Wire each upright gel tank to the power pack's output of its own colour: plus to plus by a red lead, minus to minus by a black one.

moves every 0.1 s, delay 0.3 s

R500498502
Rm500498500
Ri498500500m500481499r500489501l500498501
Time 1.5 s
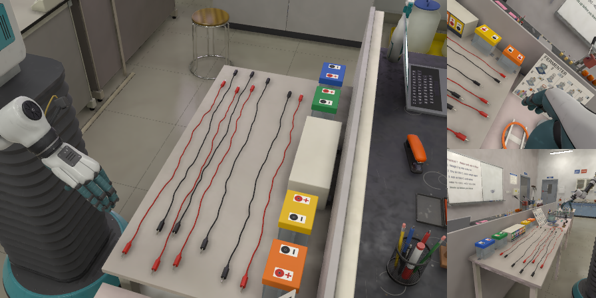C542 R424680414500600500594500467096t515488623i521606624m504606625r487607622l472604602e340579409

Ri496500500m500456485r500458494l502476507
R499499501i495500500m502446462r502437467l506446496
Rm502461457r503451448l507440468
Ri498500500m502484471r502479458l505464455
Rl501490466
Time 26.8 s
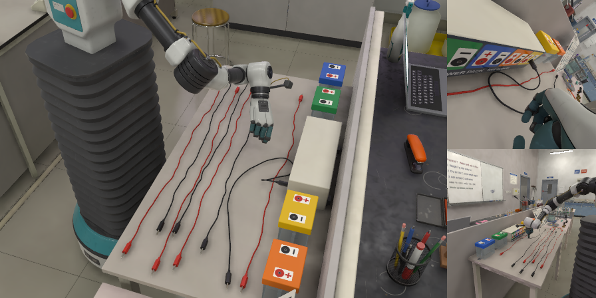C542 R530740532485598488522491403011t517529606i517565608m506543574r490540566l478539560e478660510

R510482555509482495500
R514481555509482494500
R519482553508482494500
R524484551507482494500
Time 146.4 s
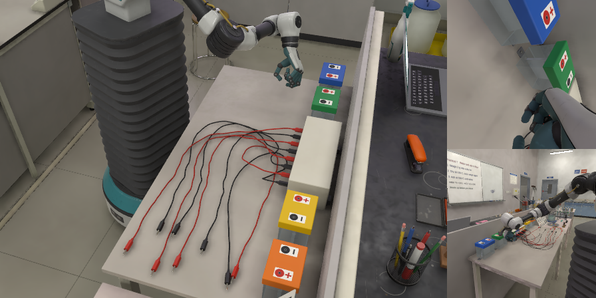C542 R553726592445577468580537453011t518529607i518565608m506544574r490540566l478539560e499665566

R496493511503482509500
R496493510503482509500
R496493510503482509500
R497493509503482509500
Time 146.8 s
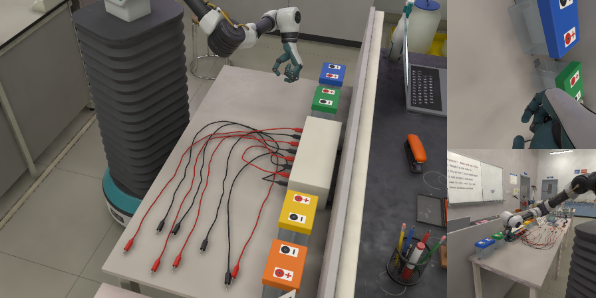C542 R552724596444571457583550476011t518529607i518565608m506544574r490540566l478539560e500665567

R497493508503482509500
R497494508503482509500
R497493508503481509500
R497494507503481509500
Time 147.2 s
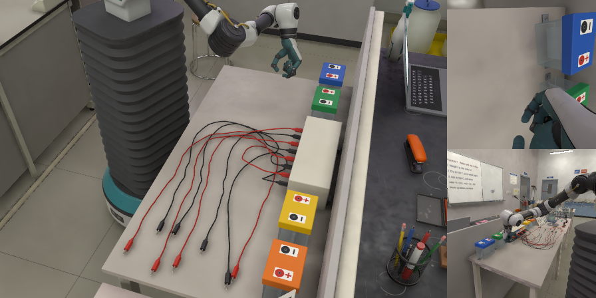C542 R551721599448566446579561498011t518529607i518565608m506544574r490540566l478539560e501665568

R498494506503482509500
R498494506503482509500
R498494506504481509500
R498495506504481509500
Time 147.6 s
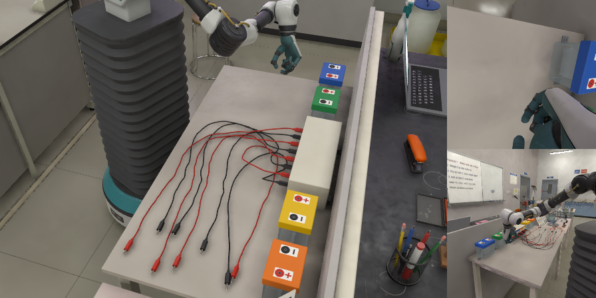C542 R550719602455563436569570520011t518529607i518565608m506544574r490540566l478539560e501665568

R497495505503482509500
R497496505503482509500
R498495504504482509500
R499496504504482509500
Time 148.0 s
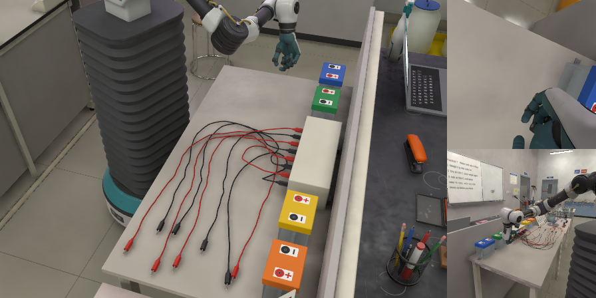C542 R550717603465561429552576539011t518529607i518565608m506544574r490540566l478539560e503663568

R499496504504482509500
R498497505504481509500
R498496504505481509500
R498497504505482509500
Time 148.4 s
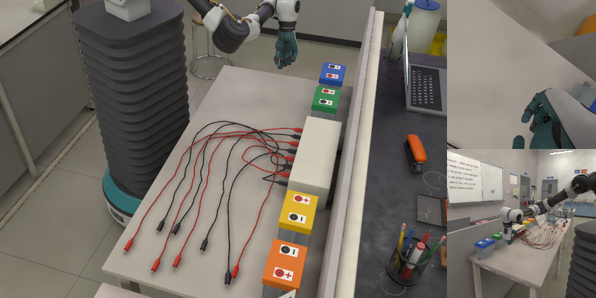C542 R550716604476560424531579553011t518529607i518565608m506544574r490540566l478539560e504662568

R499497503505483509500
R499498503505484508500
R499497503504486507500
R498498502503490505500
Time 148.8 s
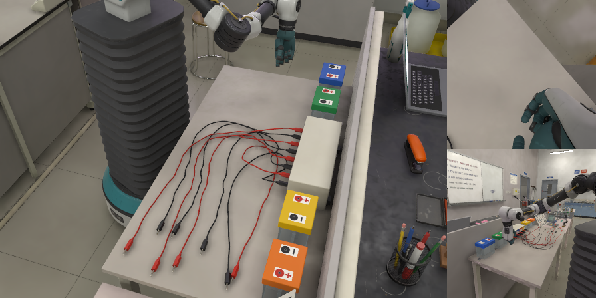C542 R550715606488563423506578563011t518529607i518565608m506544574r490540566l478539560e505660568

R498498502502494503500
R499498501501497501500
hold
hold
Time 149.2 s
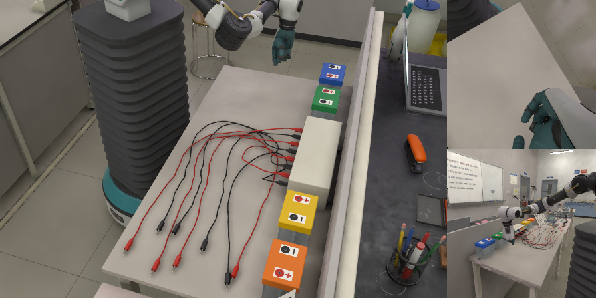C542 R550715607496566425486574566011t518529607i518565608m506544574r490540566l478539560e505660569

hold
hold
hold
R499499500
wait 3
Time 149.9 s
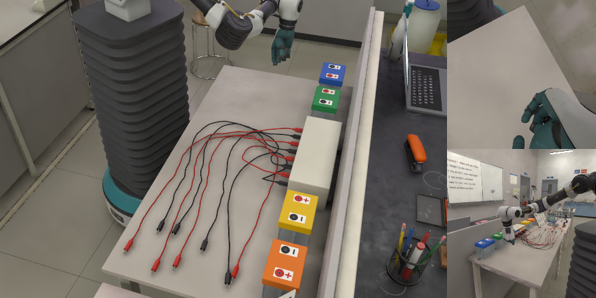C542 R550715607497567426484573566011t518529607i518565608m506544574r490540566l478539560e506659568

B499499499
B495498497
B490496494
B484493490
B479490486
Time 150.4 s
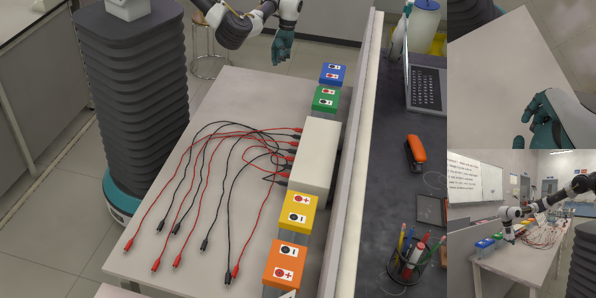C542 R550715606497567426484573566011t518529607i518565608m506544574r490540566l478539560e506659568

B473488483
B469486480
B465485477
B461483474
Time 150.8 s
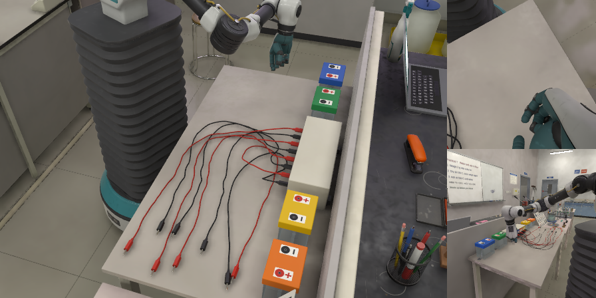C542 R546715595495567426486573567011t518529607i518565608m506544574r490540566l478539560e502658559

B457482472
R498498500 B455481471
B452480469
B451479468
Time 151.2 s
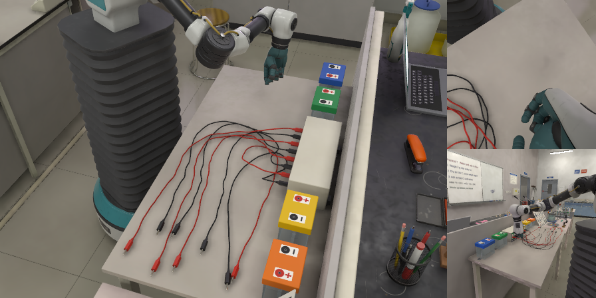C542 R537715571490567426490573568011t518529607i518565608m506544574r490540566l478539560e491658539

B450479468
B449478467
B450478467
B452479468
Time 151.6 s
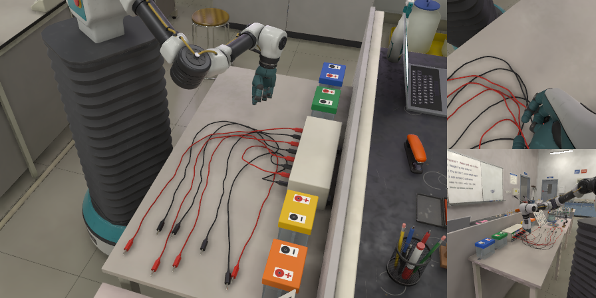C542 R523715540483567428496573568011t518529607i518565608m506544574r490540566l478539560e475659514

B452480469
B454481471
B457482472
B461483475
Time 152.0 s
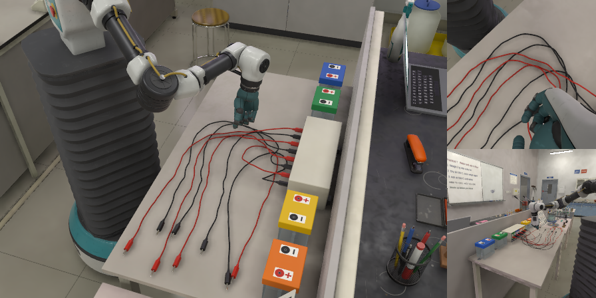C542 R505715509477567430503573568011t518529607i518565608m506544574r490540566l478539560e454659487

B465484477
B469486480
B474489483
B479491486
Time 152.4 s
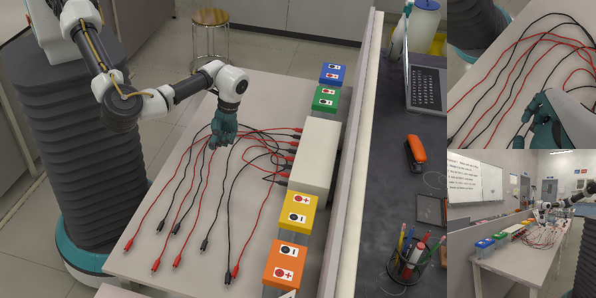C542 R488715484471567432508573568011t518529607i518565608m506544574r490540566l478539560e435659466

B484493489
B490495493
hold
hold
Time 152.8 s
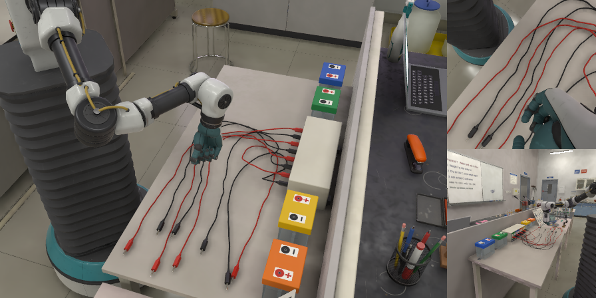C542 R477715470468567433511573568011t518529607i518565608m506544574r490540566l478539560e422659454

hold
hold
hold
hold
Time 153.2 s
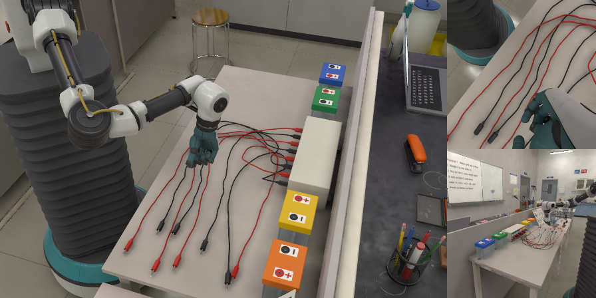C542 R475715468467567433512573567011t518529607i518565608m506544574r490540566l478539560e419659451

R499499500501498500500
R499500500502496501500
R499501500504493503500
R499503500506490504500
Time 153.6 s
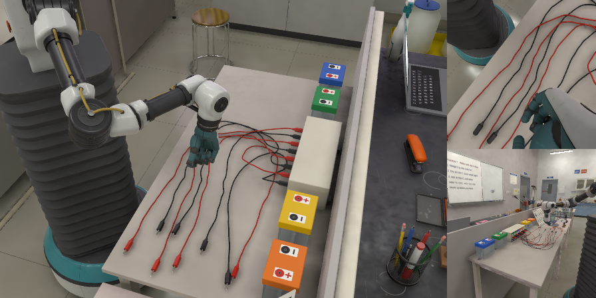C542 R475715468468567433512573567011t518529607i518565608m506544574r490540566l478539560e419659451

R498504499508487505500
R497505498509485505500
R497505497510484505500
R497506497510484505500
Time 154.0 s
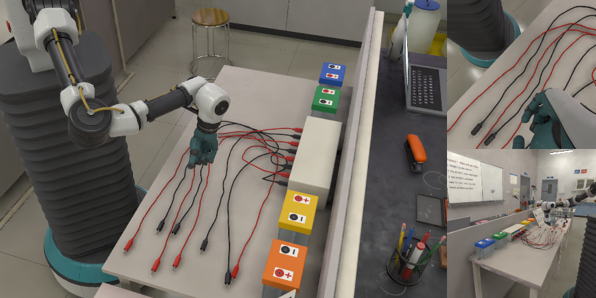C542 R475717468472570434501569573011t518529607i518565608m506544574r490540566l478539560e419658450

R497506497510484505500
R496507497510484505500
R495507496510485504500
R494507496510484504500
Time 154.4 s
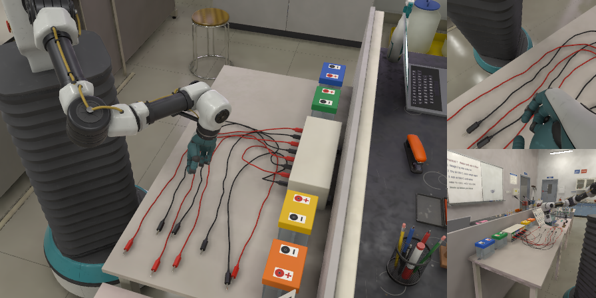C542 R474720467481577439480558579011t518529607i518565608m506544574r490540566l478539560e419656449

R494507495510484504500
R494508496511484503500
R493508495511484503500
R492508494511484503500
